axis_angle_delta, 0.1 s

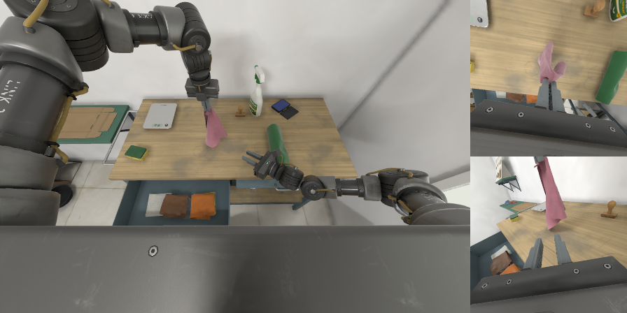R 480 -53 977, 60 77 -21, 79 -61 0, 24. L 626 114 1122, 9 -1 -100, -8 -100 0, 3. Base. Head 0 59. Camera 118 0 1573, 52 0 -86, 0 -100 0

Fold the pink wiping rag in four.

right position: 0.0 0.0 0.0
left position: -2.4 -0.2 -0.8; rotation: 0.01 0.91 -0.43 1.0; gripper: 0.0
